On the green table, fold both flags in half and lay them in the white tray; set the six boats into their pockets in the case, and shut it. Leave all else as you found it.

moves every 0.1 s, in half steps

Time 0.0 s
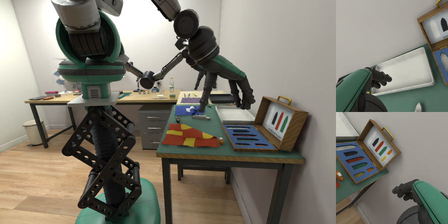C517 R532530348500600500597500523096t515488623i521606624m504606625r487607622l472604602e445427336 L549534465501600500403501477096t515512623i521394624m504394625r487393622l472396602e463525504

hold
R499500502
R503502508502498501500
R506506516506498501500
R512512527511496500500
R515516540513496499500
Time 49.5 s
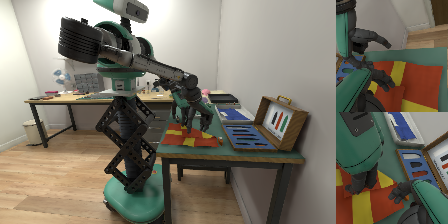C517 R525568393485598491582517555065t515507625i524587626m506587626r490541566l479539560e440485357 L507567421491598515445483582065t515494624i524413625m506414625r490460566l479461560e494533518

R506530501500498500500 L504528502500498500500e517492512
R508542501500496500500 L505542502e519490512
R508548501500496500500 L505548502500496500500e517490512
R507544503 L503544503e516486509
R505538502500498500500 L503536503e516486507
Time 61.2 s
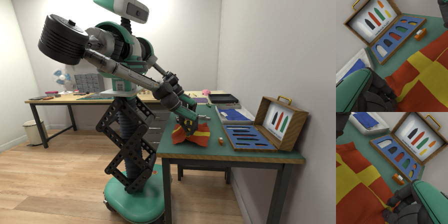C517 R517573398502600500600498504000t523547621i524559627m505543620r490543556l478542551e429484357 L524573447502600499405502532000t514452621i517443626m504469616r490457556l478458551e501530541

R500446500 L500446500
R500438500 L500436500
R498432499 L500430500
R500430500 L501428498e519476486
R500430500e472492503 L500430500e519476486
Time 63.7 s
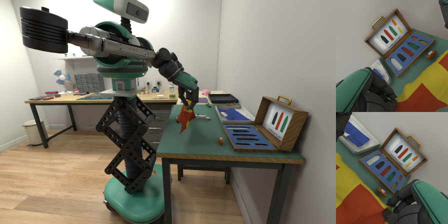C517 R517544398502600500600498503000t523547621i524559627m505543620r490543556l478542551e417478358 L524544447502600499405502531000t514452621i517443626m504469616r490457556l478458551e508522536

hold
hold
hold
hold
hold
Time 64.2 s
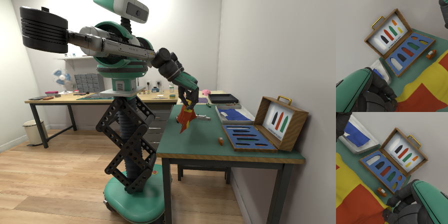C517 R517544398502600500600498503000t523547621i524559627m505543620r490543556l478542551e417478358 L524544447502600499405502531000t514452621i517443626m504469616r490457556l478458551e508522536

hold
R504500502 L504500502
R519500511501500498500 L521500511499500497500
R540500524500500496500 L542500525500502496500
R561500535501500494500 L563500536498502495500
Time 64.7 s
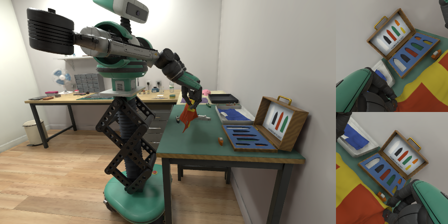C517 R522544401504600500600496503000t523547621i524559627m505543620r490543556l478542551e422480357 L529544450504600499405504532000t514452621i517443626m504469616r490457556l478458551e508522539

R576502542499502493500 L575500544496500494500
R582502547500502491500 L583502550497500492500
R584500548500502489500 L587502551498502490500e503484558
R586500548500502489500 L587500551496502489500e502482555
R586500548499500488500t497525486 L587500551496500489500e498484549
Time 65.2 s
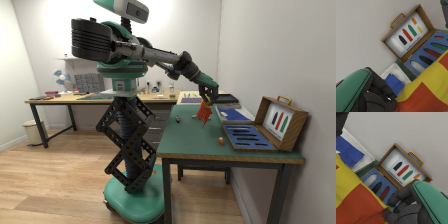C517 R544545413511599501599489502000t523547621i524559627m505543620r490543556l478542551e446485358 L551544462511599496406512532000t514452621i517443626m504469616r490457556l478458551e509519553

R585500550499500488500 L587500551495500491500e496486544
R586500548500502489500 L587500551497500492500
R586502548500502489500e582514536 L587502551498502490500
R586500548500500489500 L588500549496502489500
R586500548499500488500 L587502551496500489500
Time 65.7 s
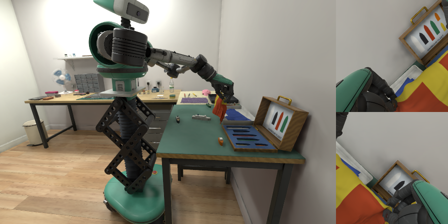C517 R567545426520598501598480502000t523547621i524559627m505543620r490543556l478542551e469490366 L574544474519598493408520533000t514452621i517443626m504469616r490457556l478458551e508515563

R586500548500502489500 L587500551496500489500
R586500548500502489500 L587502551498500490500
R586500548500502489500 L585502550497502492500e504484511
R586500548499500488500 L587500551496502489500e506482507
R586500548499500488500 L587500551496500489500
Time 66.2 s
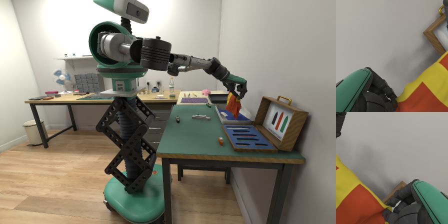C517 R589545439527596500596473501000t523547621i524559627m505543620r490543556l478542551e486494381 L598545487526596491410528533000t514453621i517443626m504469616r490457556l478458551e509512566

R587500547499502488500e553506573 L585502550496500489500
R585502546500502489500e551506579 L586502548496500489500
R585500546500500489500e546508584 L584502548498500490500
R580504542500500489500e540510588 L578506545497500492500
R568514534500502489500 L565516535497502492500
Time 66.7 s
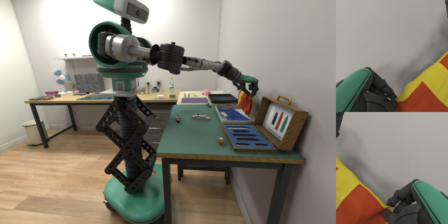C517 R611547451535594500594465500000t523547621i524559627m505543620r490543556l478542551e499496402 L619546499533594488412535532000t514453621i517443626m504469616r490457556l478458551e512509562

R551526522 L550528524
R527540512500500496500 L527542514500500496500
R507548503 L505550504
R489550500 L486552503
R475548502 L472548503
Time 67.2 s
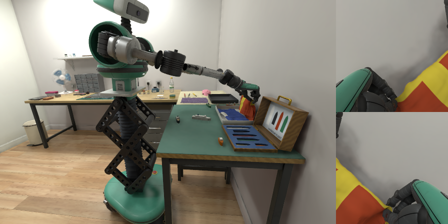C517 R614558454537593500593463500000t523547621i524559627m505543620r490543556l478542551e501501414 L623557502535593487413538532000t514453621i517443626m504469616r490457556l478458551e512511558

R463544504 L464544506
R458542506 L457542508
R456538507e484520471 L455538509
R455536509e485518474 L455536509
R453534508501500498500e483518475 L456534507
